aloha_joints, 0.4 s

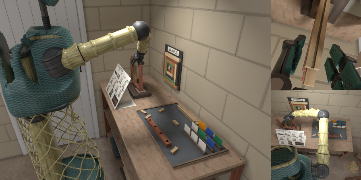R joints 108 4 55 87 -25 -21 128, 740 325 1081, 0 71 -70, -100 2 3, 50. Torso joints 784. Base. Camera 125 -1334 1670, 31 84 -44, 94 -35 -2
[1.890, 0.064, 0.961, 1.514, -0.431, -0.365, 2.236, 0.45, 0.784, 0.000, 0.000, 0.000]

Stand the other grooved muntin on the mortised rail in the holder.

[1.980, 0.079, 0.982, 1.528, -0.442, -0.432, 2.302, 0.45, 0.784, 0.000, 0.000, 0.000]
